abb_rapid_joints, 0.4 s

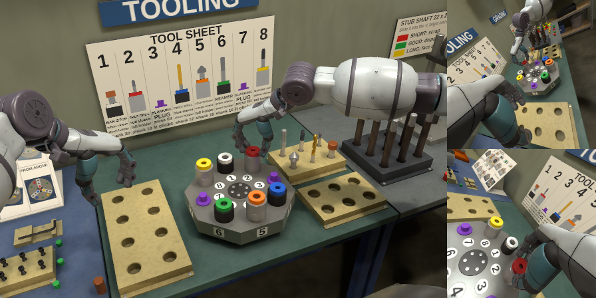R joints 106 37 -84 87 68 -53 19, 868 -74 142, 1 0 -100, 83 56 0, 38, tips 22 28 153, 34 87 155, 8 86 153. L joints 109 67 -78 99 105 -61 -31, 727 332 248, 1 1 -100, -53 85 0, 56, tips 21 -20 153, 34 -96 155, 9 -96 155. Torso joints 426. Base. Camera 64 318 766, 77 -29 -57, -37 -93 -4
T_ROB_R: MoveAbsJ [105.7,36.7,-83.7,86.7,68.3,-52.8,19.2], vmax, fine, tool0;
T_ROB_R: g_MoveTo 38.2;
T_ROB_R: Set_thumb [21.6,28.0,153.4];
T_ROB_R: Set_index [34.3,87.0,154.6];
T_ROB_R: Set_middle [8.4,86.2,153.4];
T_ROB_L: MoveAbsJ [109.1,67.5,-78.0,99.4,104.8,-61.3,-30.9], vmax, fine, tool0;
T_ROB_L: g_MoveTo 56.0;
T_ROB_L: Set_thumb [21.0,-20.0,153.3];
T_ROB_L: Set_index [34.0,-96.5,154.6];
T_ROB_L: Set_middle [8.5,-96.4,154.9];
Set_torso [426.0];
Set_base [0.0,0.0,0.0];

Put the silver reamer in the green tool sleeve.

T_ROB_R: MoveAbsJ [107.5,37.4,-83.8,86.9,70.4,-53.8,18.4], vmax, fine, tool0;
T_ROB_R: g_MoveTo 46.6;
T_ROB_R: Set_thumb [21.1,24.5,153.4];
T_ROB_R: Set_index [33.4,91.2,154.6];
T_ROB_R: Set_middle [9.4,91.7,154.4];
T_ROB_L: MoveAbsJ [109.1,67.5,-78.0,99.5,104.7,-61.3,-30.8], vmax, fine, tool0;
T_ROB_L: Set_thumb [20.9,-20.3,153.3];
T_ROB_L: Set_index [34.0,-96.3,154.6];
T_ROB_L: Set_middle [8.5,-97.1,154.9];
Set_base [0.1,0.0,0.0];
